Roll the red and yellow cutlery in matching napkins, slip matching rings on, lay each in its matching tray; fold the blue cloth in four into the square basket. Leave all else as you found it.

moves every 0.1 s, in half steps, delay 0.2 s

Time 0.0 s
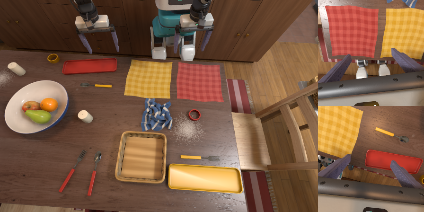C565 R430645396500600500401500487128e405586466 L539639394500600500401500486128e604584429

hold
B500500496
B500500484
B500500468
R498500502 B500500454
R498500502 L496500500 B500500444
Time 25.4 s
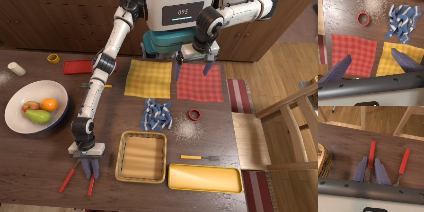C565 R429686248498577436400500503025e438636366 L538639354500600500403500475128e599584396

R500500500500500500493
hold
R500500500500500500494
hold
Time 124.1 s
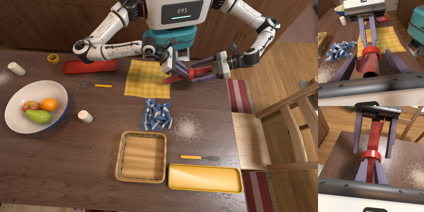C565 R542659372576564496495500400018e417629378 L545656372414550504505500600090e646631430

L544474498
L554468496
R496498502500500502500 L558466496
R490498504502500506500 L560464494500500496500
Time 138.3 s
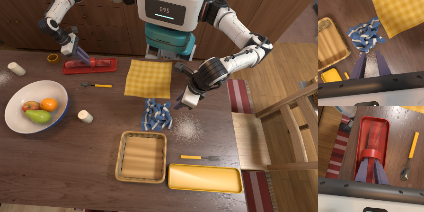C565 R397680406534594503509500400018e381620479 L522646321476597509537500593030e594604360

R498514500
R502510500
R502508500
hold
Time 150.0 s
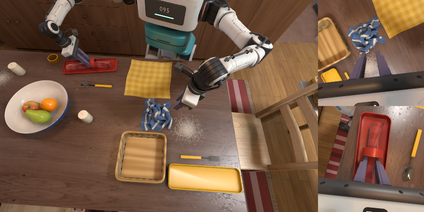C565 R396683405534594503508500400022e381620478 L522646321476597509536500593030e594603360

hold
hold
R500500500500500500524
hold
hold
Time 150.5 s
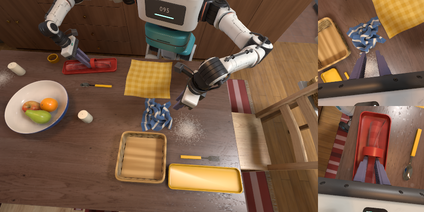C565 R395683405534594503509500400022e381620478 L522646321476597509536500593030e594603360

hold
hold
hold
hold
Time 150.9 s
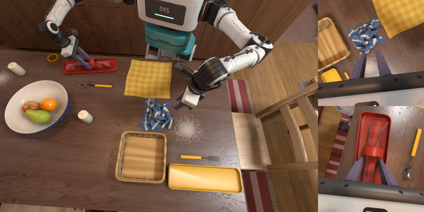C565 R395683405534594503509500400046e381620478 L522646321476597509536500593030e594603360

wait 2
R498494500
R494486500
R490472500
R486460499
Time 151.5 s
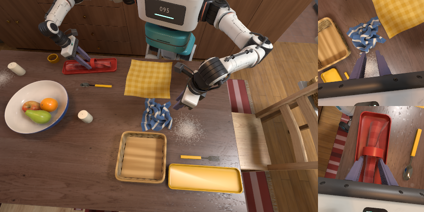C565 R395683405534594503509500400046e381620478 L522646321476597509536500593030e594603360

R484454497
R484452497500504502500
R488460496502512504500
R492466492502520504500
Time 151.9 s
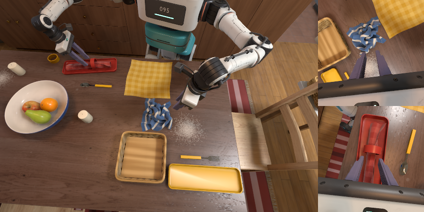C565 R392674405534594503508500400046e381619477 L522646321476597509536500593030e594603360

R496474490502526504500
R498478490500530506500
R498480488500532508500
R500482488502530508500
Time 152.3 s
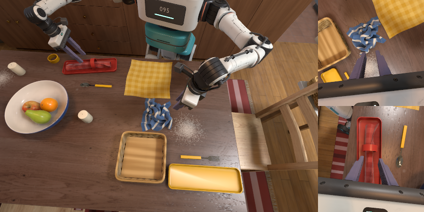C565 R390667403531595499494501400046e381618477 L522646321476597509536500593030e594603360

R500484488502528506500
R500486490500526504500
R500490494500518504500
R500494498500510502500
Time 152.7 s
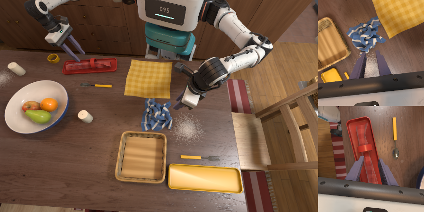C565 R390662401525597493471500404046e381617478 L522646321476597509536500593030e594603360

R500496498500504500500
hold
hold
hold
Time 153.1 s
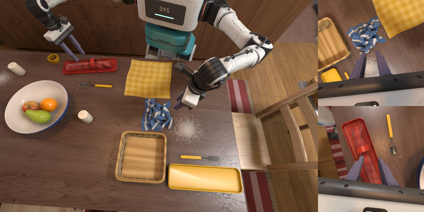C565 R390661400522597490462500408046e381616478 L522646321476597509537500593030e594603360

R502500498502504500500 L502500496
R504500496502510500500 L504502492498498498500
R506500492502518502500 L509506486498496498500
R508500490502524502497e498494500 L513506482496496498500
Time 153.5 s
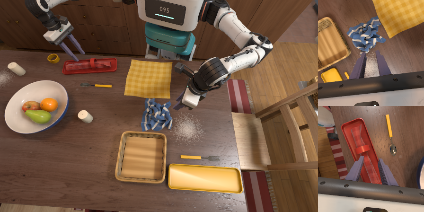C565 R390661399522597491460500408046e381617478 L522646320476597509536500593030e594603360

R510498488502528502500e500492498 L517508477496494496500
R510498488504532502500 L517508475496492496500
R511500486504534502500 L517510475494494498500
R513500486504534500500 L519512473494494496500
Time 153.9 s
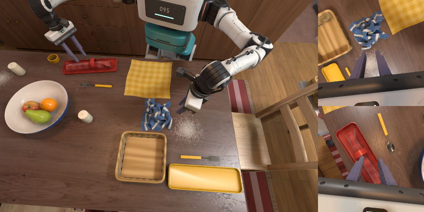C565 R392660397518598488443501418043e380616478 L525647316478597506532502595030e594603360

R513498486504534502500 L517510475496494496500
R511500486504534502497 L517508475496494496500
R513500486504532502500 L519508473494492496500
R513498486504532502500 L517508475494492496500
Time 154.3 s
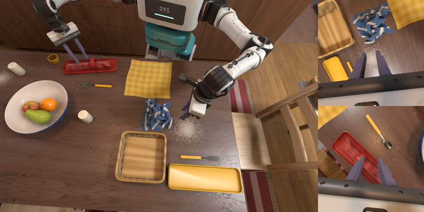C565 R395660394513598487423502436040e380616475 L529650310481598501528504596030e594604360

R510498488504534502500 L517510475494494496500
R510500488502534502500 L517510475494494496500
R512500488502534500500 L517508473496494496500
R513498486504534500496 L517508475496494498500
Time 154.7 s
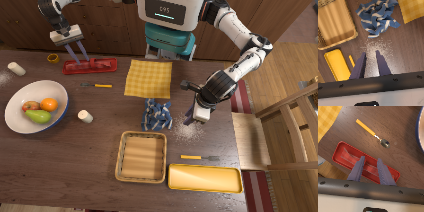C565 R397660391508599487409502458040e380616471 L533652304484599496523507597030e594604360

R511498486504532502500 L519510475494494498500
R510500488504532502495 L519510473494492496500
R512500488504534502500e501492478 L517508473494492496500
R512500488504534502500 L517508475496494496500
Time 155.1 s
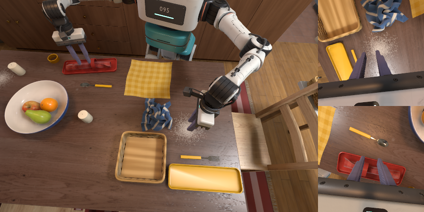C565 R400660389504599488401502483035e381616467 L537654299487599492518510598030e594605359

R512498488504534502500 L519510477496494496500
R510502488504534500500 L515510477496494496500
R509506486502532498500 L511512478496496498500
R509510486502532498500 L509514482496496498500
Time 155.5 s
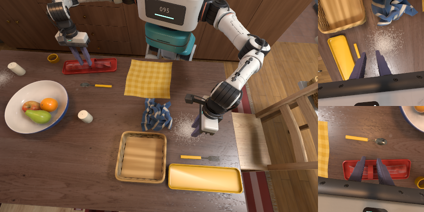C565 R403660386499600491400500510035e381615461 L541656293490599489514513598030e593605359

R508512488502534498500 L509516482
R508512488500534498500 L507516482498498498500
R508514488500534498500 L507516482498496498500
R509514486502534498500 L509516484498496500500e498498500
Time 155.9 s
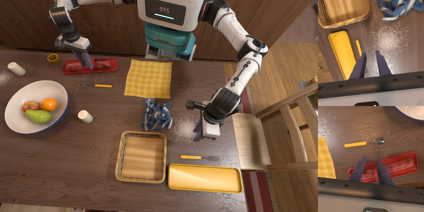C565 R405662383498600493406501535035e382616457 L543659289492599486511514598030e591606359

R509512486502534498500 L509516484498496500500
R508512488502532500500 L507514482496496498500
R509514486500532500500 L505516484
R509514486500534498500 L507516484498498498500
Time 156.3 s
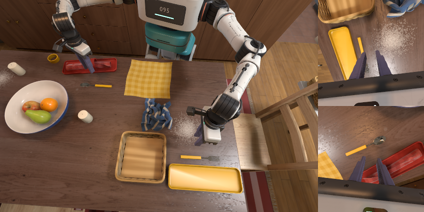C565 R406665380498600495419501558035e383617453 L545662285493599485508516598030e590606358

R508512488500534496500 L509516482498496498500
R508512488502534498500 L509516482
R509512486502534498500 L507516484498498500500
R509512486500532498500 L507516484498496498500
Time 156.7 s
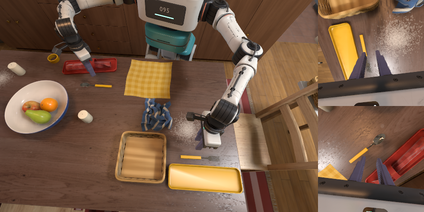C565 R408668377498600496437502577035e384619449 L547666281495598483506517598030e587608357

R508512488500532498500 L507516484498496498500
R509514486502534498500e504498488 L507516482498498498500
R509514486502534498500e507496482 L509516482498498498500
R508512488500532500500e507504484 L509516482498496498500
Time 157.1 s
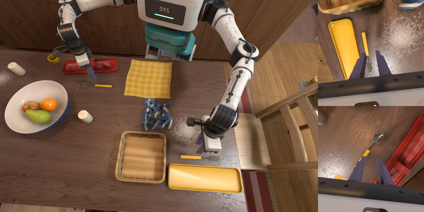C565 R410671375499600498459502591035e386620445 L548670278497598482504518598030e584609357

R508512488500532498500 L507516484496496500500
R509512486500534498500 L507514484496496500500
R508512488502532498500 L509514484
R506512490502526498500 L505514486500498498500
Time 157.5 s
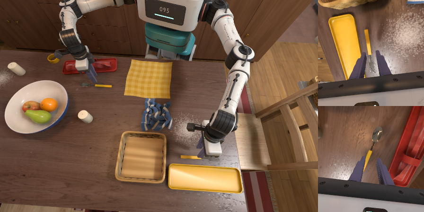C565 R412674372499600499484501599035e387620442 L550673274498598480502520598030e581611356

R504508492500518500500 L502510490
R504504496500512500500 L502504494
hold
R500500498
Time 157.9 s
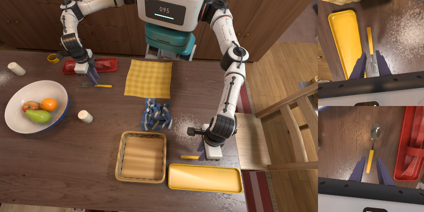C565 R414676370500600500502500600035e388622439 L551676271499598480501520598030e577612356

L500500500498500500500
hold
hold
R500504502 L498504498500500500497
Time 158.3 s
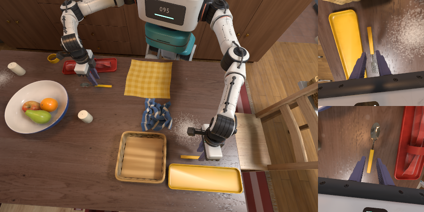C565 R414676369500600500503500600035e389622439 L551676271499598479501521598030e577613356

R498508502 L498508498
R498518500 L498516498
R498526500 L498522498
R500532500500502500500 L496528496500502498500
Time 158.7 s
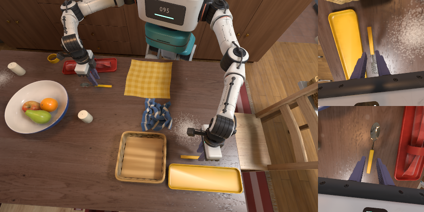C565 R414677370500600500503500600035e388622439 L551677271499598479501521598027e577613356

R500532500 L496530496
R498530500 L496528496500502500500
R498528502 L498526496500502500497
R500520500 L498518498
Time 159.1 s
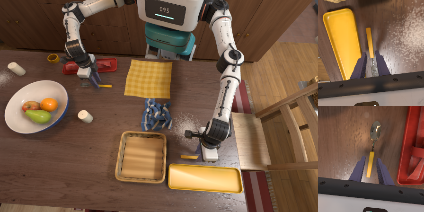C565 R413684370500600500504500600035e389625440 L550683270500598479502521598027e574616356

R500512500 L498510498
hold
hold
hold
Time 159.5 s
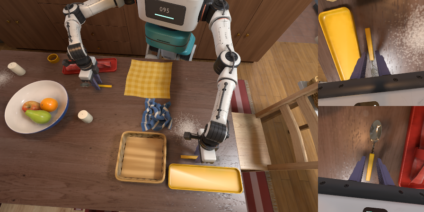C565 R413688370500600500504500600035e389627440 L550687270499598479503521598025e571618356

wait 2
R500500500500500500493 L500500500500500500493
hold
L500500500500500500493
hold
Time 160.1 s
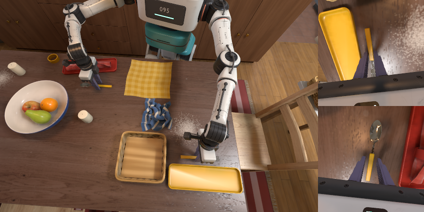C565 R413688370500600500504500600035e389627440 L550687270499598479503521598017e571618356

R500500500500500500493
hold
R500500500500500500493 L500500500500500500494
L500500500500500500504
